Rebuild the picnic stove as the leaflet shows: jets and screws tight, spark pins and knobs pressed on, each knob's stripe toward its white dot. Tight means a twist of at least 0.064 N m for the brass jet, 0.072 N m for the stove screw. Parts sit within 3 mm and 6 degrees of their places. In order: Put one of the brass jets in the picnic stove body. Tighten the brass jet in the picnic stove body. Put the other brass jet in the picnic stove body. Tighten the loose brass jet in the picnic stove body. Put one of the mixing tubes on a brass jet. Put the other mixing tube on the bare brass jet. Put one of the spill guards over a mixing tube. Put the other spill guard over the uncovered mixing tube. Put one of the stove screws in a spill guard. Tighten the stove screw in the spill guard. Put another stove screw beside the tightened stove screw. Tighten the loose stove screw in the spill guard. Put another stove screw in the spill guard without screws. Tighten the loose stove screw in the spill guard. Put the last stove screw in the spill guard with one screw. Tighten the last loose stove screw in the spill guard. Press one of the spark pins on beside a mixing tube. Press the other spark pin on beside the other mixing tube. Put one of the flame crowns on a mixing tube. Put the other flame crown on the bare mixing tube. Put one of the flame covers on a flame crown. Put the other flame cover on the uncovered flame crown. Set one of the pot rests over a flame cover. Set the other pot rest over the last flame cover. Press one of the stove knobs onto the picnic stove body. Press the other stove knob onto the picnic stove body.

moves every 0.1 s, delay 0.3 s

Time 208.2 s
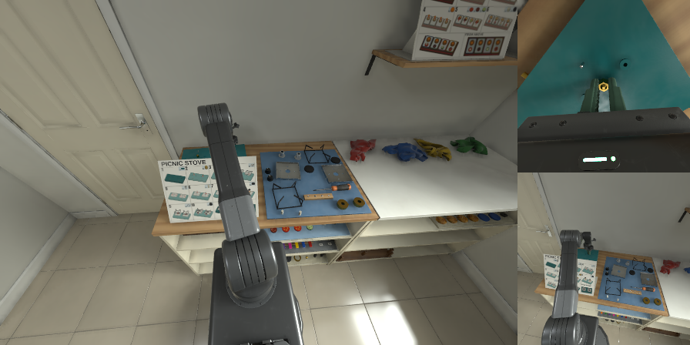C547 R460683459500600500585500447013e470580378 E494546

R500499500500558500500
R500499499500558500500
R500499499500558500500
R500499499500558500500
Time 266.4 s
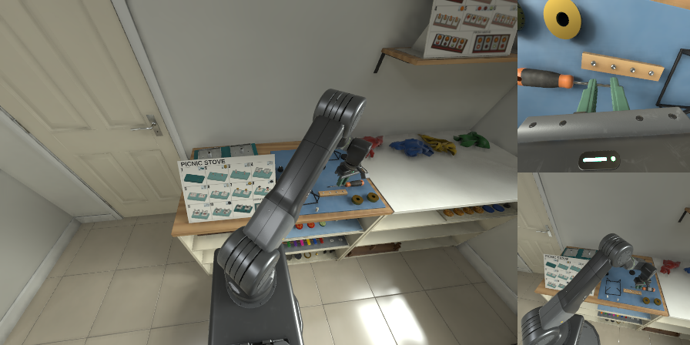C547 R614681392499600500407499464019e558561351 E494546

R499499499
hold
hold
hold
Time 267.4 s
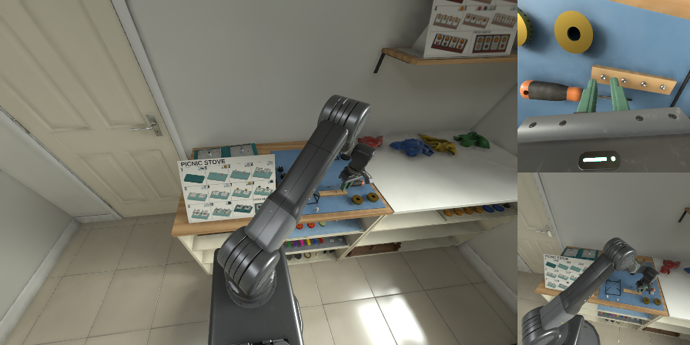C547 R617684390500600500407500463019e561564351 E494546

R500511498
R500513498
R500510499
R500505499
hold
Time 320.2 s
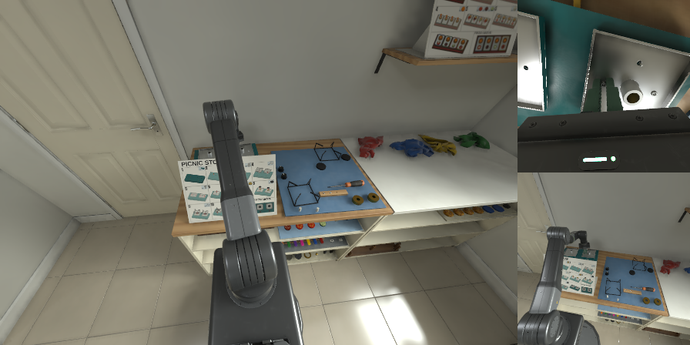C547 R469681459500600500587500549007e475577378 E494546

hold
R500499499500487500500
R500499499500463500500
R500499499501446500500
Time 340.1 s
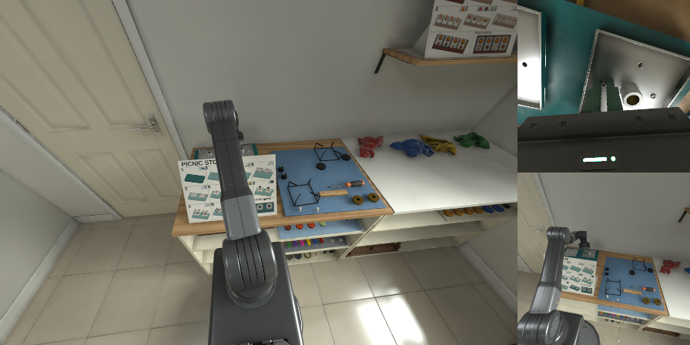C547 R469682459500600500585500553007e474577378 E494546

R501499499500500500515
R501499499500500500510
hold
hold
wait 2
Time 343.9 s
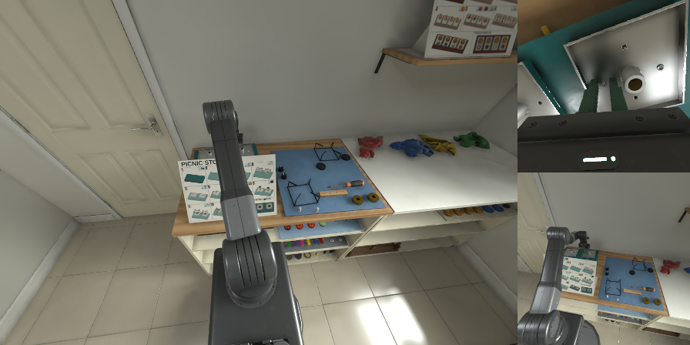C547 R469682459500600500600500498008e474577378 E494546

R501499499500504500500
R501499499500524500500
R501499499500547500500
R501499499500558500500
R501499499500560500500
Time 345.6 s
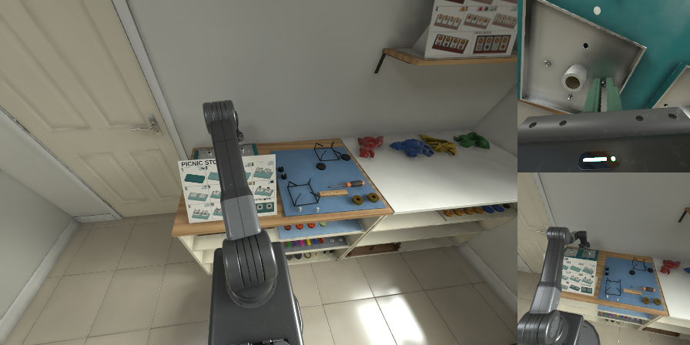C547 R469682459500600500416500447008e474578378 E494546

R501499499500559500500
R501499499500560500500
R501499499500560500500
R501499499500560500500
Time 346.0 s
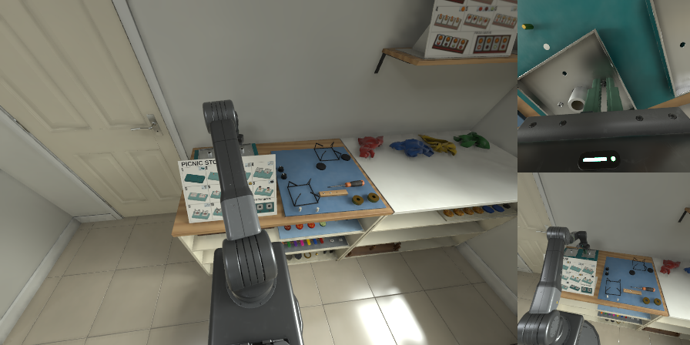C547 R469682459500600500405500531008e474577378 E494546

R501499499500560500500
R500499499500560500500
R500499499501560500500
R500499499501561500500
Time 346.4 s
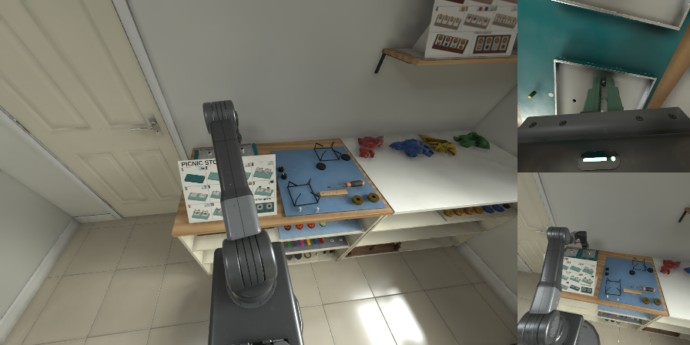C547 R469682459500600500464500593008e474578378 E494546

R500499500500561500500
R500499500500556500500
R501499500501535500500
R501499499501513500500
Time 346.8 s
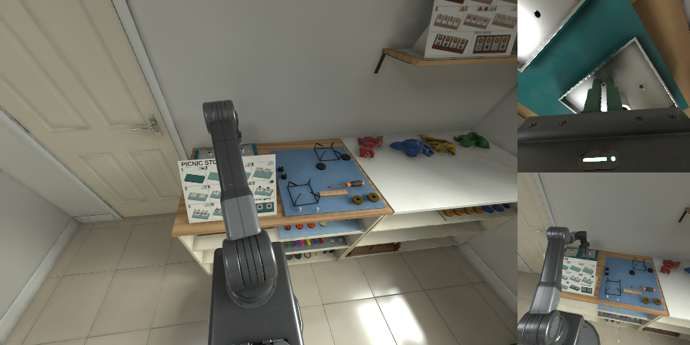C547 R469682459500600500539500592007e474577378 E494546

R501499499500503500500
hold
hold
R501499499500500500514
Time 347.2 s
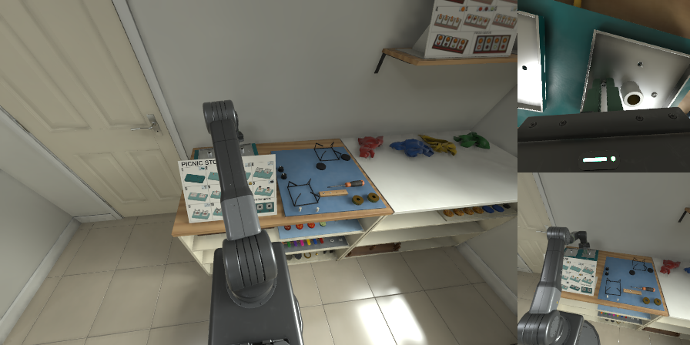C547 R469682459500600500587500550008e474577378 E494546

R501499499500500500512
hold
hold
hold
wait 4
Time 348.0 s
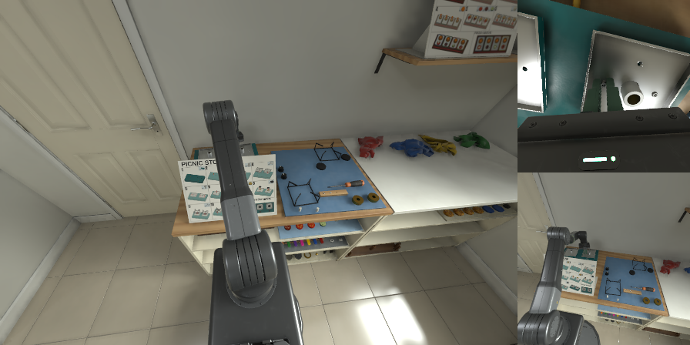C547 R469682459500600500587500549009e474578378 E494546

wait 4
R500497499
R500490499
R501481498500499500500
R506469497500498500500
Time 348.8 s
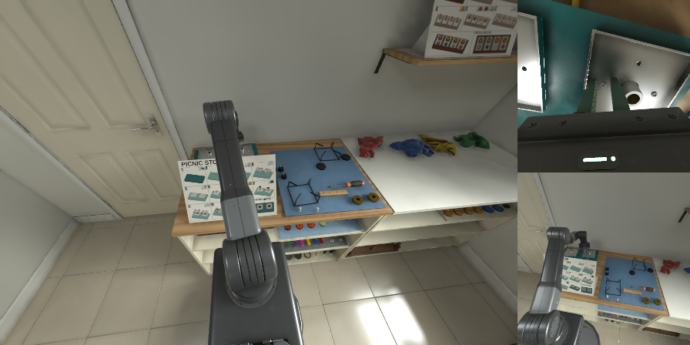C547 R469682459500600500587500549020e474578378 E494546

R514463494500496500500
R530471489500491500500
R543485484500486500500
R551494482500484500500
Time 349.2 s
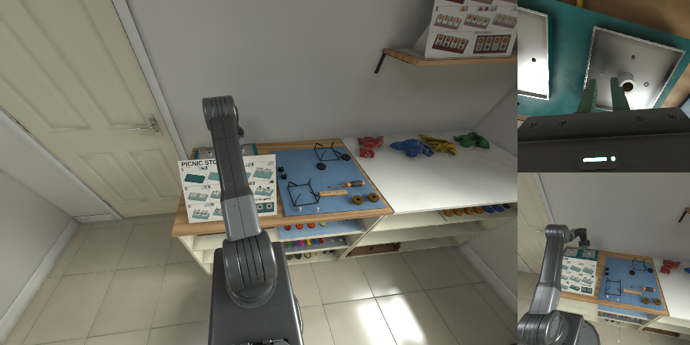C547 R470675459500600500587500550020e475573376 E494546

R551497482500484500500
R551499481500484500500
R551500481500484500500
R551499481500484500500
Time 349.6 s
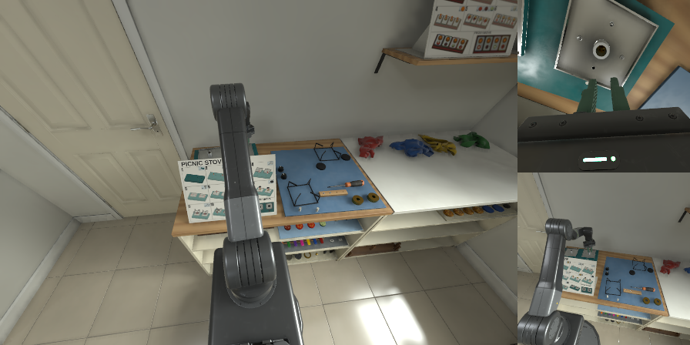C547 R489666452500600500574500567020e484562372 E494546

R551499481500484499500
R550499480500484499500
R550500479499484500500
R549501478500484500500
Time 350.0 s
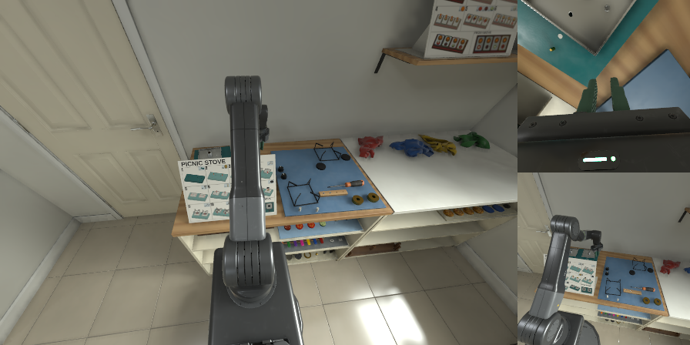C547 R510667445500600500556500583020e496556369 E494546

R548502476500483499500
R547503474500483499500
R547503473500484500500
R546504471500484500500
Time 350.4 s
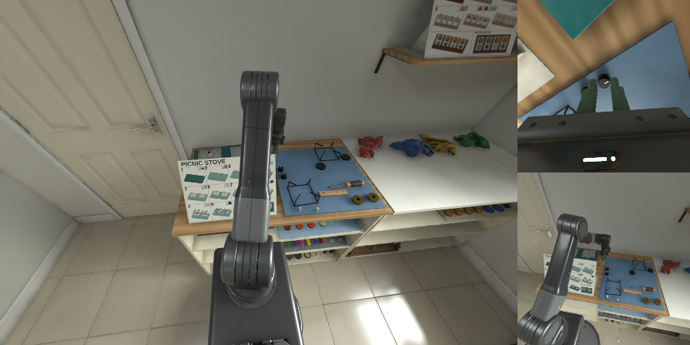C547 R531667436500600500535500594020e507553366 E494546

R544505470500484499500
R543506469500484499500
R542506468499484500500
R541507467499483500500
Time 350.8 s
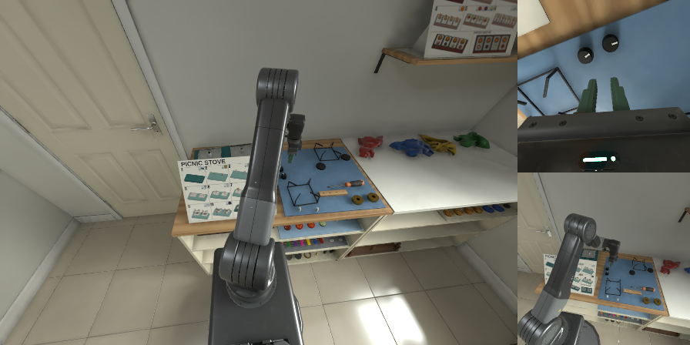C547 R549669426500600500514500599020e518550362 E494546

R541508466500483499500
R541507466500484499500
R541507466500484500500
R541507466500484500500
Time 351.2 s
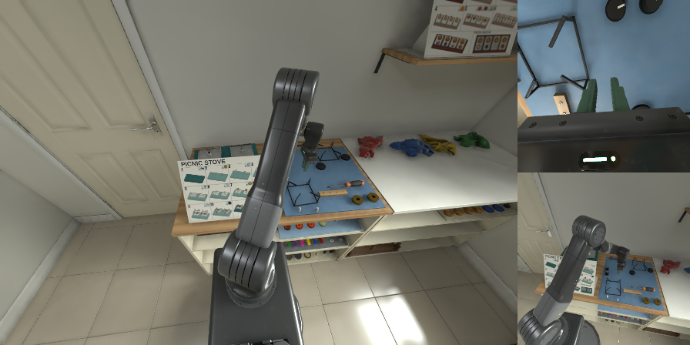C547 R570672412500600500486500599020e529549358 E494546

R540508466500484499500
R537510468500485499500
R532513472500487500500
R522514482500491500500
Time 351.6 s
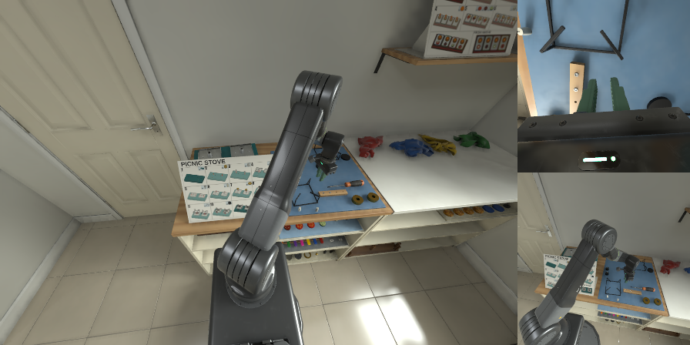C547 R588676397500600500463500593020e540550353 E494546

R511514491
R503509496499499499500
hold
hold
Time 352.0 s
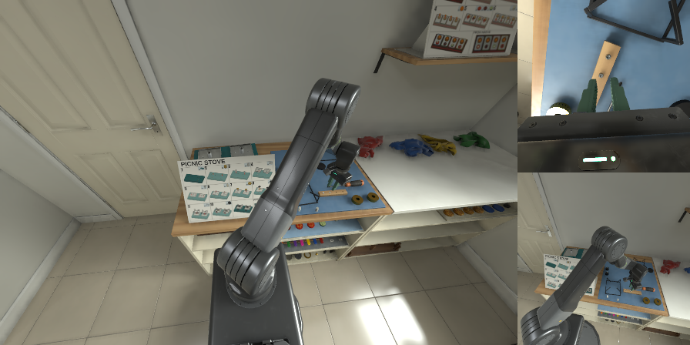C547 R599682388499600500448499586020e550553350 E494546

hold
hold
R498499499
hold
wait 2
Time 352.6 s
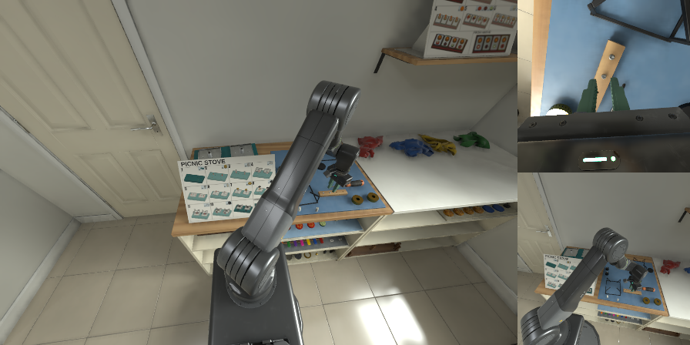C547 R600683387500600500448500585020e551555351 E494546

R499501499501497500500
R499504499501493500500
R499507499500490500500
R500510499500489500500
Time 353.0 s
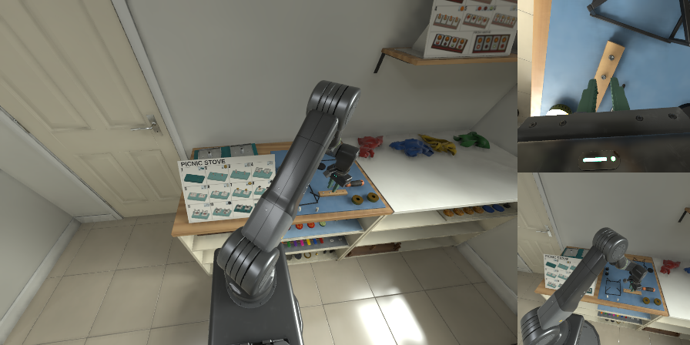C547 R600683387500600499448501586020e551555351 E494546

R500511499501491500500
R499511499501494500500
R499506499
R499502499
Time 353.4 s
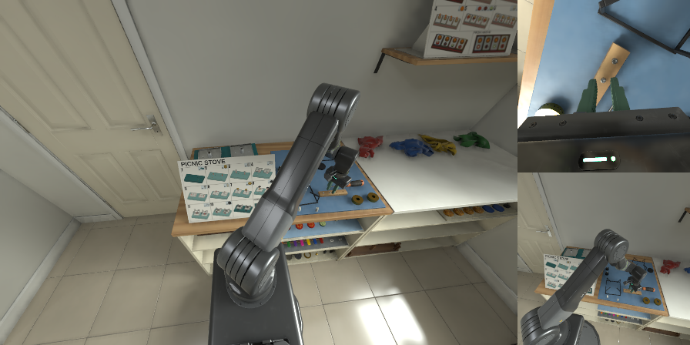C547 R600687387500600500437500578020e552557352 E494546

hold
R499499499500500500480
hold
hold
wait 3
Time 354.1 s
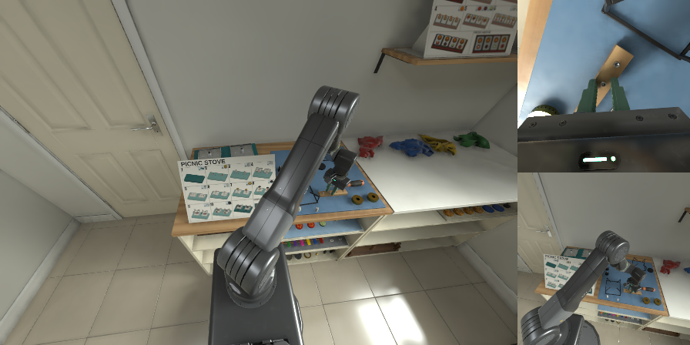C547 R600690387500600501433499574020e553559353 E494546

hold
hold
R499492499
R498483500
R494475505500497499500
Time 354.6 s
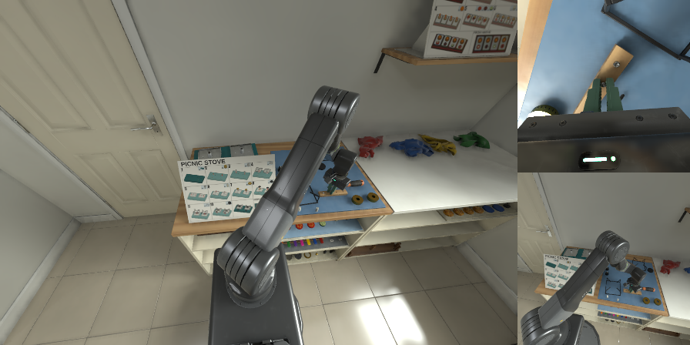C547 R600690387500600501433499574007e553559353 E494546

R488472513500494499500
R479476524500488500500
R471481533500484500500
R467485538499482500500
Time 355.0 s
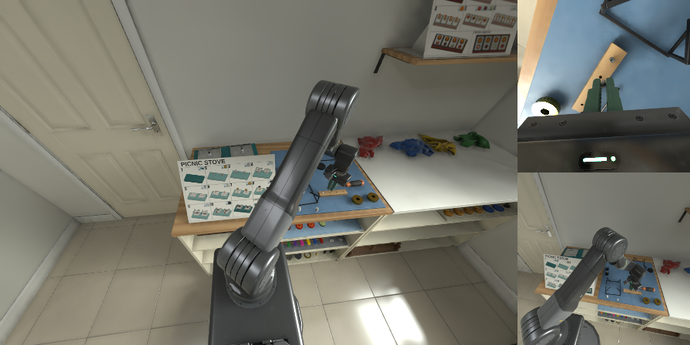C547 R598682389501600501431500573007e550555351 E494546

R466485539500481500500
R465487536500481500500
R464488534500481500500
R463490531500481500500
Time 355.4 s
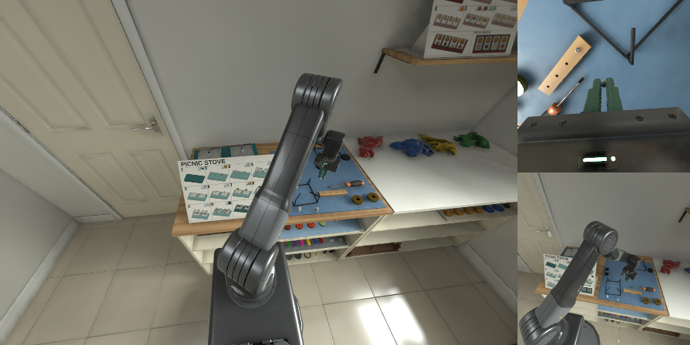C547 R586675403501600500416501554007e541552354 E494546

R461491528500482500500
R458492525501482500500
R456493523500481500500
R454495520500481500500
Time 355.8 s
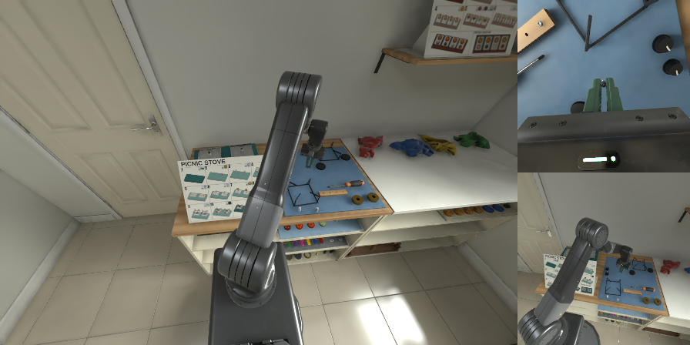C547 R573671416501600500405501532007e531552359 E494546

R452497517500481501500
R451498515500482501500
R450498513500482500500
R449499512500481500500
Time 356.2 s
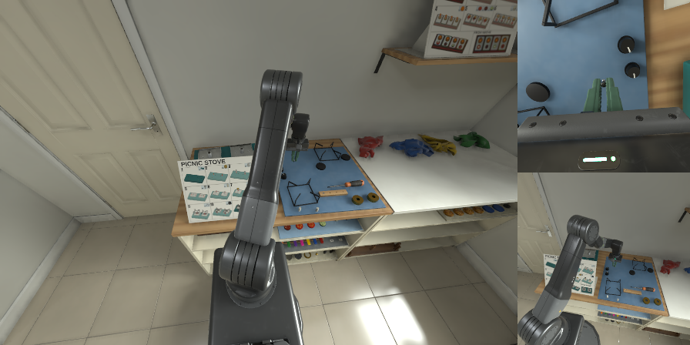C547 R552668428501600500400501501007e521551363 E494546

R448499511501481500500
R448499511500482500500
R448499511500482500500
R449500511500481501500
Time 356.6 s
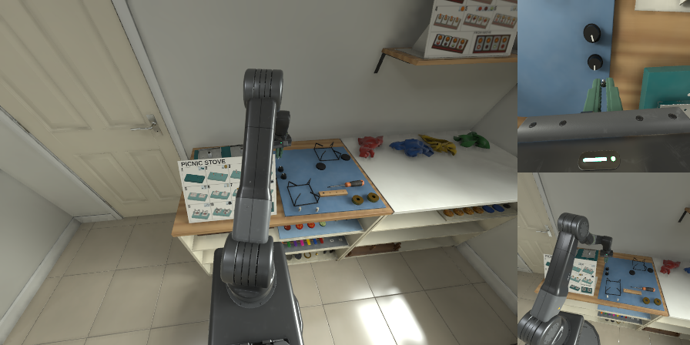C547 R531668433501600500404501474007e509551364 E494546

R449500510500481501500
R449500511500481500500
R449500511500481500500
R449500511500482501500
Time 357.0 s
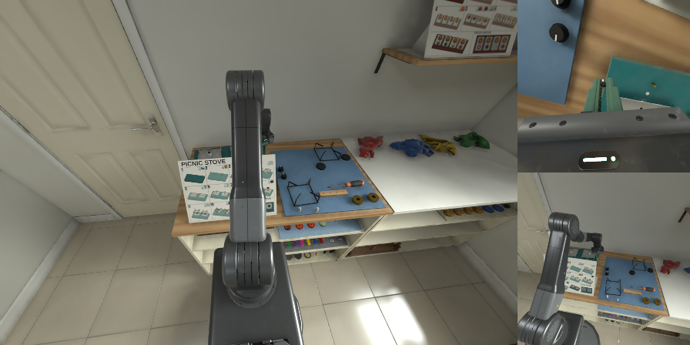C547 R509668438501600500414501448007e497552366 E494546

R449499511500482501500
R449499511500481500500
R449499511500481500500
R449500511501482500500
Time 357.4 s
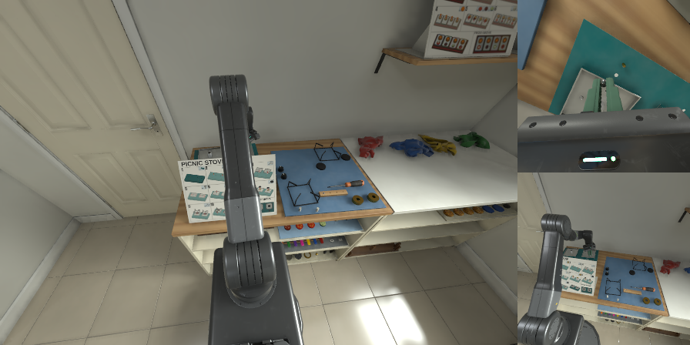C547 R487668443501600500432500427007e486555367 E494546

R449500511500482501500
R449500511500481501500
R451501511500481500500
R455509509500483500500
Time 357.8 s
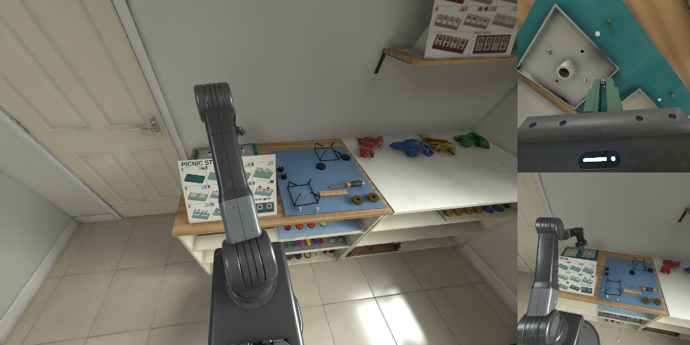C547 R465668448501600500455500411007e475561369 E494546

R462517508500486501500
R477520505501492501500
R491517502501497501500
R499509499
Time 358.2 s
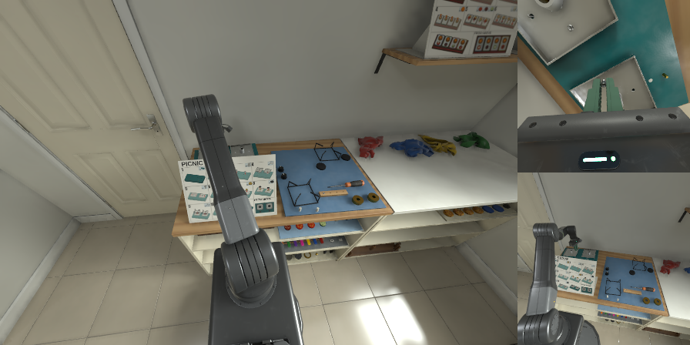C547 R445671453501600499480499402007e464571371 E494546

R501503499500500500500
hold
hold
hold
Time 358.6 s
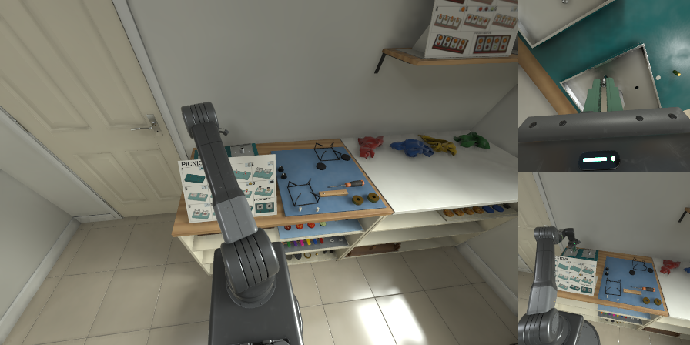C547 R441677454500600500485500401007e460577373 E494546

hold
R502499499
R503498499
hold
R501499499
hold
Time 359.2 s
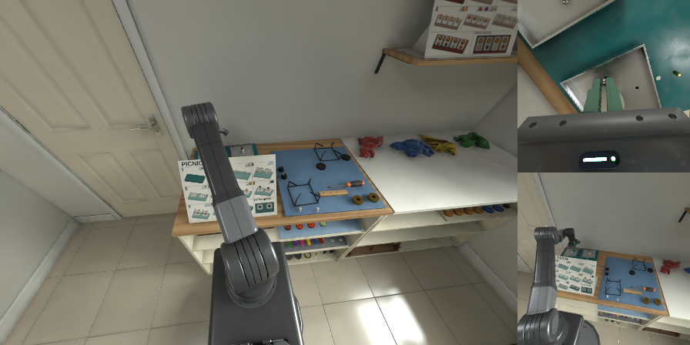C547 R441677454501600500485500401007e460577373 E494546

hold
R501500499
R500501498500499502500
R499503497500499503500
R500503498
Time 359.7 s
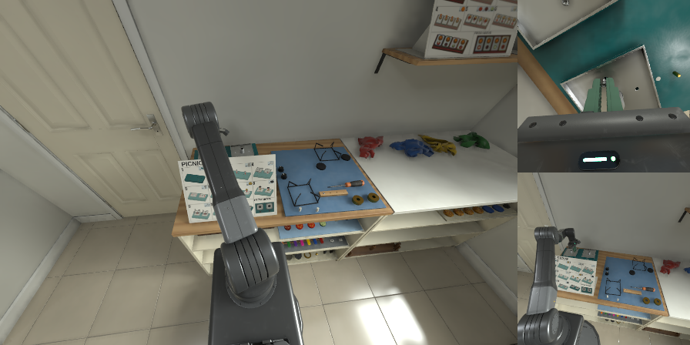C547 R441677454501600500485500401007e460577373 E494546

R500504498500500502500
R500504498
R501504499
R501504499
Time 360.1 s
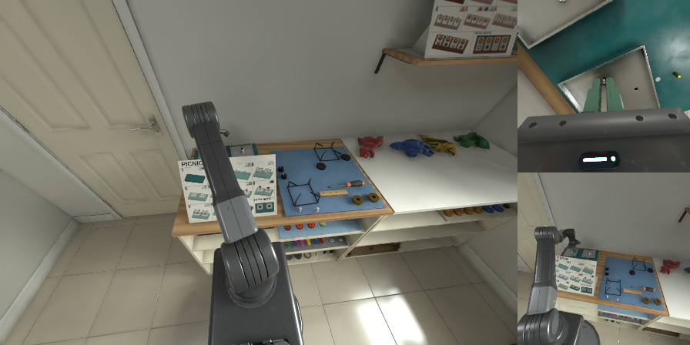C547 R441679453498600500485500401007e460577373 E494546

R500504499
R500504499
R500503499
hold
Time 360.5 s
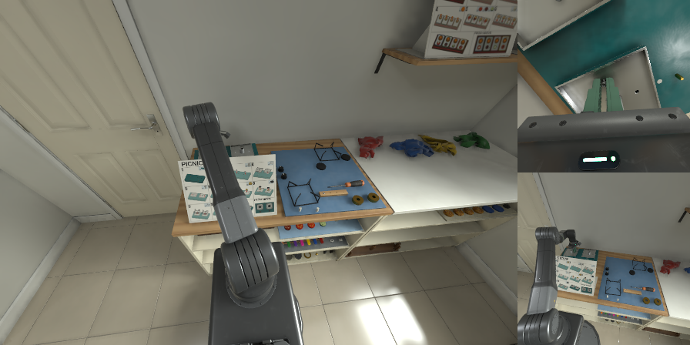C547 R441681453497600500485499401007e461578373 E494546

R500499499
hold
hold
hold
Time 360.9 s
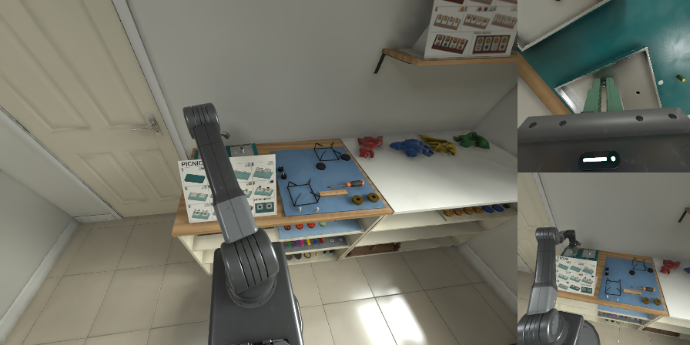C547 R441681454497600500485499401007e460578374 E494546

hold
hold
R500500499
R500502499
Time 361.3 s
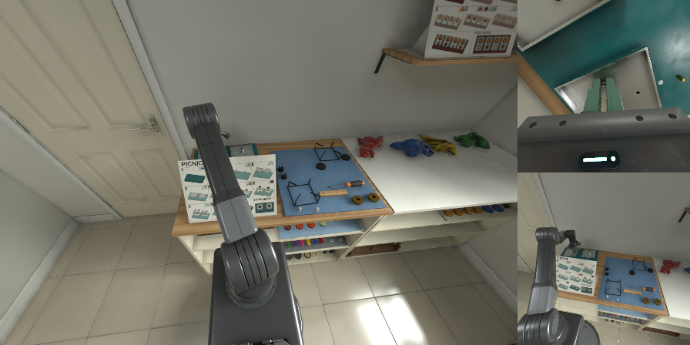C547 R441681453497600500485499401007e460578374 E494546

R500503499
R500504499
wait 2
R500503499
hold
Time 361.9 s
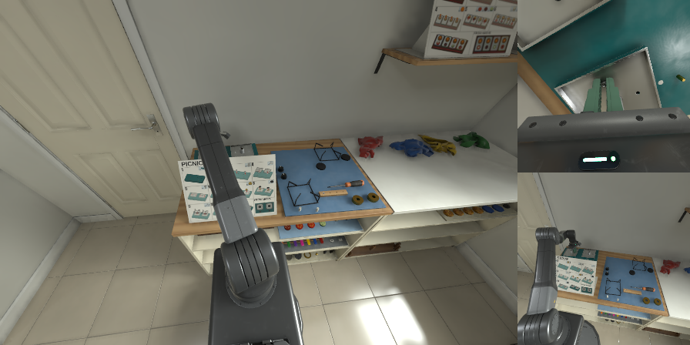C547 R440681454497600500485499401007e460578374 E494546

R500503498
hold
R499503499500500500500
hold
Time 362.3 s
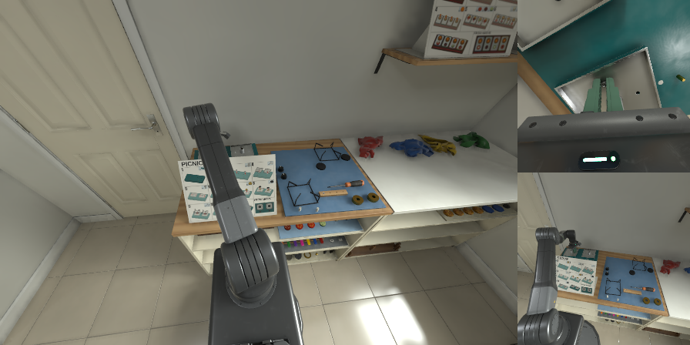C547 R441681454497600500485499401007e460578374 E494546

R499503500
hold
R500503500
R501503501
hold
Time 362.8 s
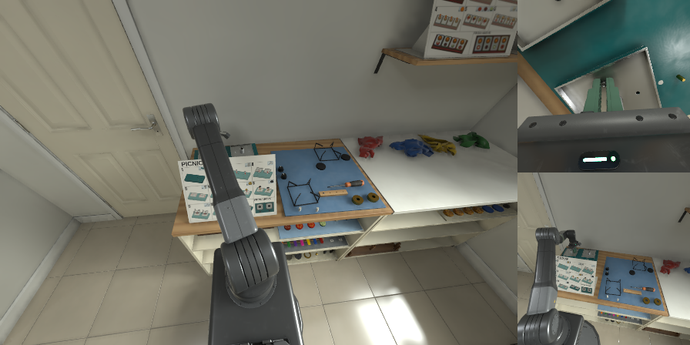C547 R440681454497600500485499401007e460579374 E494546

R501503500
R502503499
hold
hold
R502502498
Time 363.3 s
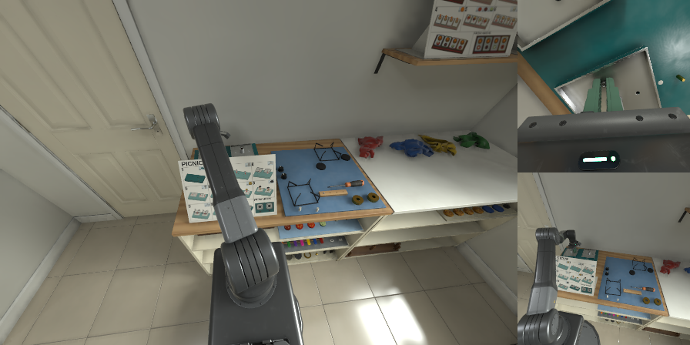C547 R441681454497600500485499401007e460579374 E494546

R502503497
R501503497
hold
R500503496
R500503497
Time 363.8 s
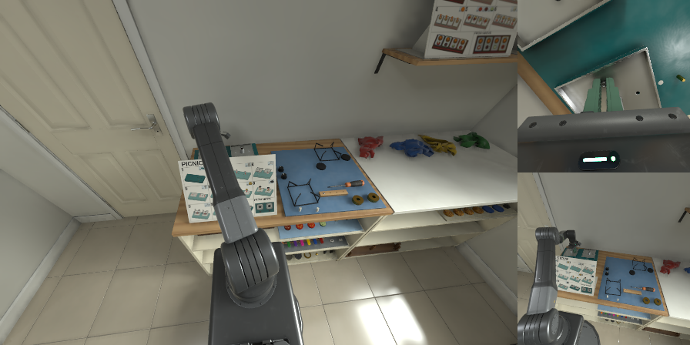C547 R441681453497600500485500401007e461578374 E494546

R499503497
hold
R498503498
R498503499
hold
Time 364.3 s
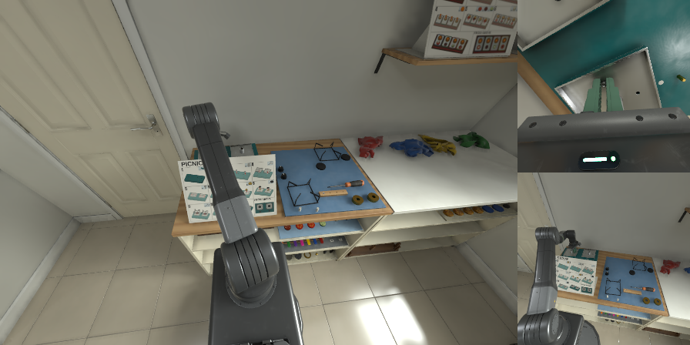C547 R440681453497600501485500401007e460578374 E494546

R497503500
R498504501
hold
R498503502
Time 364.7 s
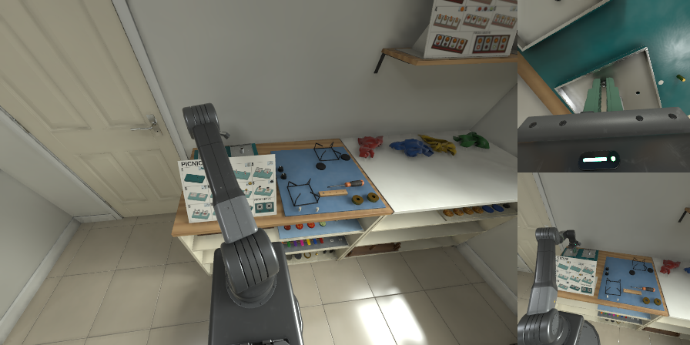C547 R440681454498600500485500401007e460578374 E494546

R499503503
R500503502
R501502501
R501502499
